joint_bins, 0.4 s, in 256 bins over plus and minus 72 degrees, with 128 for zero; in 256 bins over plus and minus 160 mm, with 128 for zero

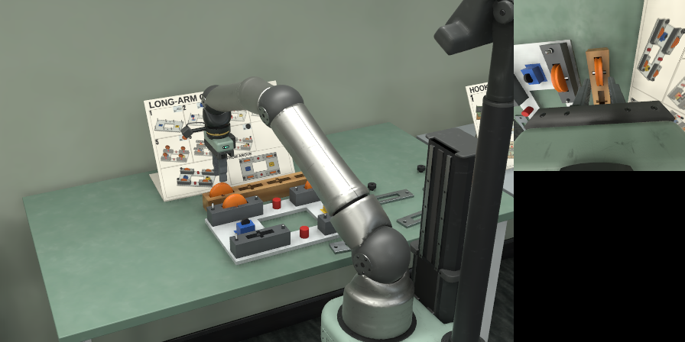R joints 74 48 -14 64 11 69 93, 144 -647 106, 0 0 -100, 0 -100 0, 32. Torso joints 466. Base. Camera 704 950 959, -35 -82 -45, -92 40 -3

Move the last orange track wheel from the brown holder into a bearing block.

128 130 128 131 129 123 127 75 128 128 128 128
